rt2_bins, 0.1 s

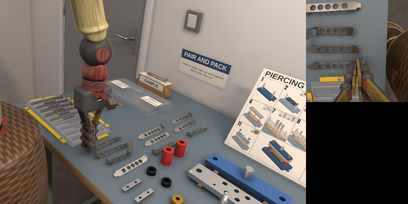R 319 -71 28, 0 0 -100, -100 -1 0, 0. Base. Camera -69 -593 485, 70 57 -42, 68 -72 16

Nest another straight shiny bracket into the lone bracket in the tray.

0 128 129 134 128 128 126 255 128 128 128
